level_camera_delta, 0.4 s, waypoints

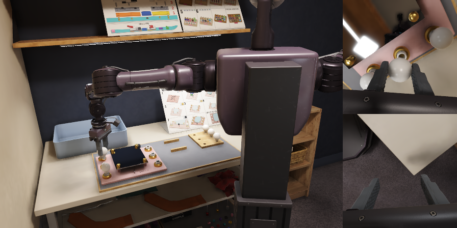R 565 537 1264, 0 100 0, 28 0 96, 69. L -341 566 1107, 0 100 0, -31 0 -95, 38. Base. Camera 1459, -1 34 94, 100 4 0

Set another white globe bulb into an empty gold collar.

R500500500 L495500497500496501498 B500500500
